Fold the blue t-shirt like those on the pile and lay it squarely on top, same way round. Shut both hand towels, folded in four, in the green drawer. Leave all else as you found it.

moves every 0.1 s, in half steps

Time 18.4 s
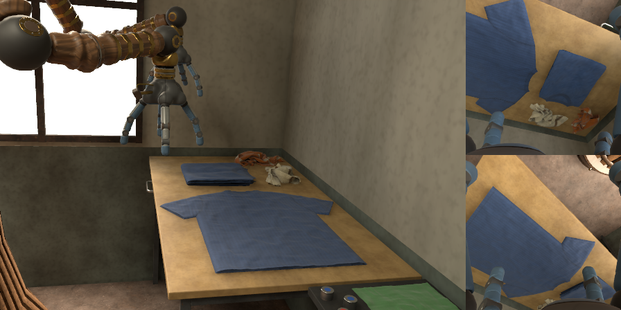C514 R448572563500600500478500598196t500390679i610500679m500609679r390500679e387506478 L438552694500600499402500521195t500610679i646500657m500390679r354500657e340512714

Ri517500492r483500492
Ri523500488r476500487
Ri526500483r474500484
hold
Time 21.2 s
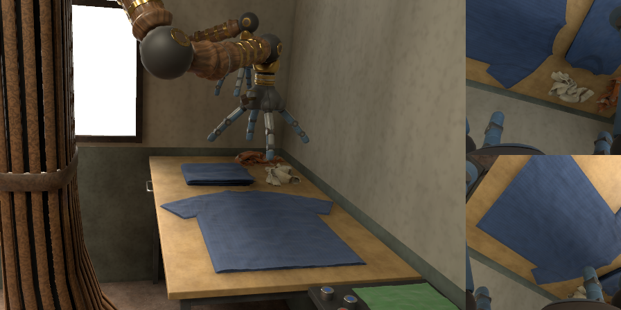C514 R520572568500600500478500597196t500390679i646500657m500609679r354500657e460506483 L510552700500600499402500520195t500610679i646500658m500390679r354500658e411512719

B516498500
B510498500
hold
hold
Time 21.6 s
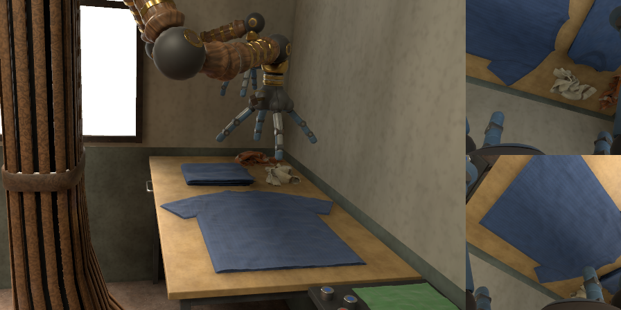C514 R525572569500600500478500597196t500390679i646500657m500609679r354500657e465506483 L514552700500600499402500520195t500610679i646500658m500390679r354500658e415512720

hold
R491496496500510500500t500506500m500495500 L481500492500498500500t500494500m500506500e496494509
R489494492500520500500t500512500m500489500 L467502484500494500500t500489500m500511500e481494516
R486492488500526500500t500512500m500489500 L458504480500492500500t500488500m500512500e472494519
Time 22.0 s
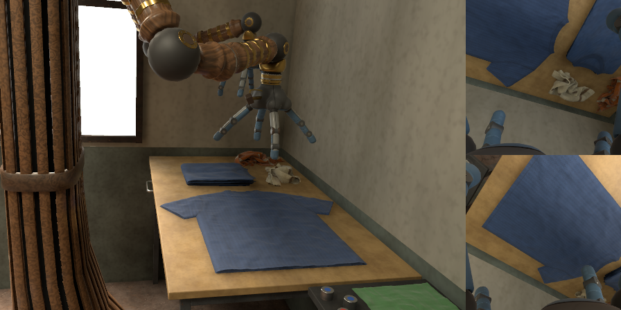C514 R523571568500600500485500599188t500396679i646500657m500604679r354500657e463507483 L510552699500600500402500518188t500604679i646500658m500396679r354500658e412511721

R484492489500528500500t500509500m500489500 L454504478500492500500t500491500m500511500e471494521
R480492486500528500500t500506500m500489500 L451504476500492500500t500494500m500511500e471492521
R479490488500528500500t500505500m500489500 L448502473499492502500t500495500m500511500e470490523
R479490485500532500500t500505500m500489500 L445502474499492502500t500495500m500511500e469482530
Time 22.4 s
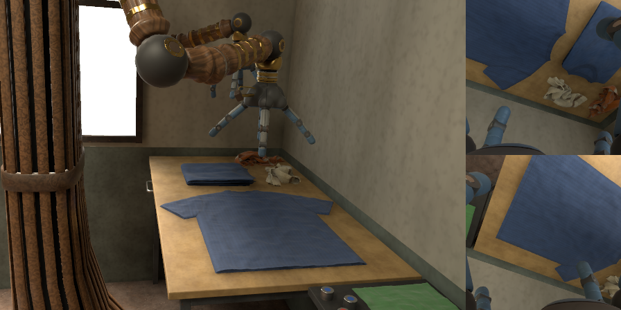C514 R520570566500600500504500600166t500406679i646500657m500592679r354500657e456511483 L502553694501600500401501512166t500594679i646500658m500408679r354500658e404510725

R480490483500532500500t500506500m500489500 L443504473499492502500t500493500m500511500e471474538
R480490483499534502500t500507500m500489500e486504495 L442506472499492502500t500492500m500511500e473468542
R479488485499534502500t500508500m500489500e499490484 L442504472499492502500t500492500m500511500e475462546
R479490485498534499500t500508500m500489500e499486477 L441504473499490502500t500492500m500512500e478458546
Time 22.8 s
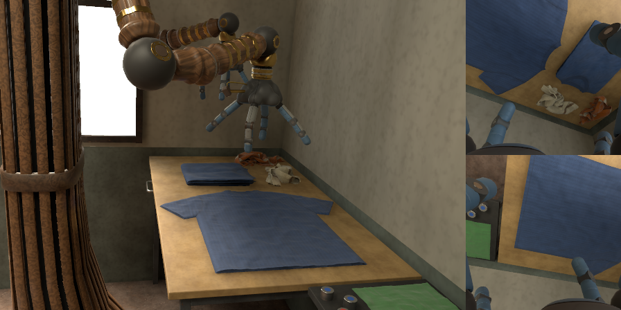C514 R516567562500600500532500595143t500415679i646500657m500577679r354500657e451512481 L488554687501600500400501505142t500584679i646500658m500423679r354500658e397504734

R478490482500536500500t500508500m500489500e500484476 L439504469499490502500t500492500m500512500e481456545
R477488481499536502500t500508500m500488500e505478469 L439504469499490502500t500492500m500512500e480464535
R477488481500536500500t500508500m500488500e500482476 L437504468499490502500t500492500m500512500e472486515
R477490484500536500500t500508500m500488500e492488480 L439506469499490502500t500492500m500512500e464504499
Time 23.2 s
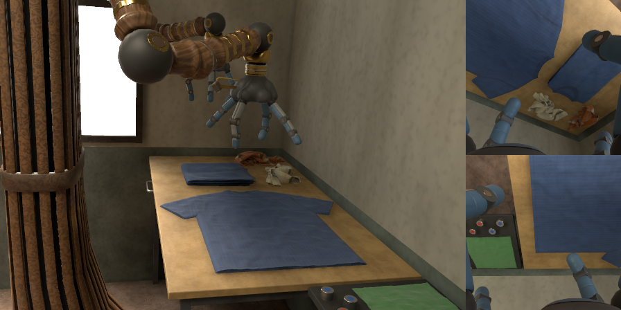C514 R511565558501600500557500582119t500425679i646500657m500564679r354500657e449508475 L475556681500600501400500497118t500575679i646500658m500437679r354500658e391497741

R478488482502534501500t500509500m500488500e495486479 L439506469499492502500t500491500m500512500e473494508
R477488484500534503500t500511500m500487500e499482477 L439504469499492502500t500489500m500513500e483478520
R477490484499534502500t500512500m500487500e499482477 L440504470499490502500t500488500m500513500e479486512
R479490485500534500500t500512500m500487500e497480476 L443504473499490502500t500488500m500513500
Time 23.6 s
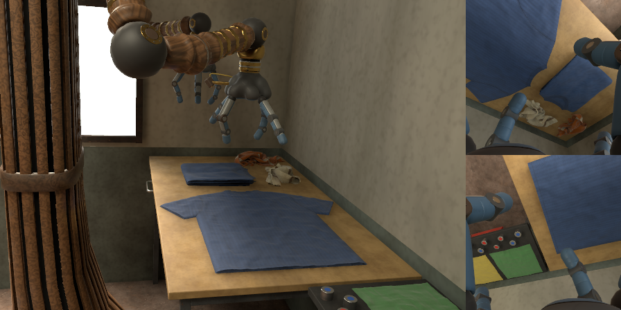C514 R507563555500600499577500563092t500438679i646500657m500549679r354500657e448505470 L462557674500600500401500490091t500562679i646500658m500452679r354500658e384495743

R479490485500532500500t500513500m500487500e498478474 L445504474500492500500t500487500m500513500
R480490483500530500500t500513500m500487500e503476475 L446504472500492500500t500487500m500513500e484492506
R480490483502530501500t500513499m500487499e500480478 L448504473499492502500t500487500m500513500e497478518
R482490487502528501500t500513499m500493499e493490485 L451504476499492502500t500487499m500506499e496484512
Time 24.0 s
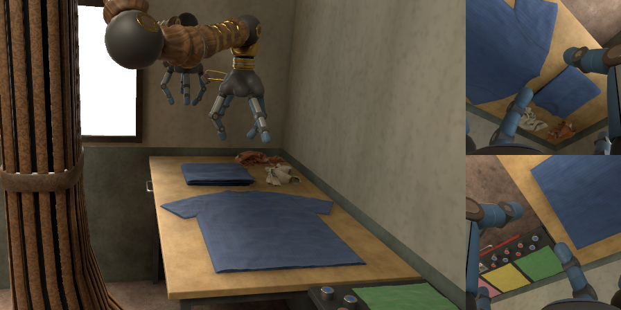C514 R502561552500600500590500543061t500454679i646500657m500534679r354500657e447500464 L450558668501600500401501483060t500546679i646500658m500466680r354500658e380493744

R484492489500526500500t500513500m500494500e495490487 L453504477499492502500t500487499m500506499e486496502
R484492489500526500500t500511500m500496500e500482483 L456504479500494500500t500487500e495490507
R484492489500522500500t500511500e496488488 L459502481500494500500t500492500m500501500e510478517
R490496493499512502500t500506497i498500502m500488495r502500502 L474500489t500494497i498500501m500513495r502500501e512482514
